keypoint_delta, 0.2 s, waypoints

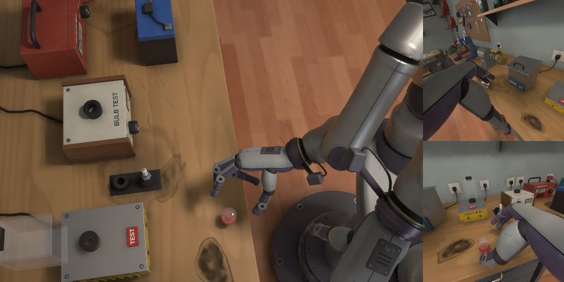R 49 905 254, -38 75 -55, -90 -15 42, 79, tips 17 4 137, 27 99 138, 5 99 138, -11 31 88. L 135 652 75, -39 92 5, 29 7 95, 106, tips 16 12 136, 28 -115 137, 5 -116 138, -11 -31 88. Camera 988, -1 92 39, 100 1 0

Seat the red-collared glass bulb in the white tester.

R494514491481497509519503491t500513500i499490500m500488500r500500500 L500500500t500500500r500500500
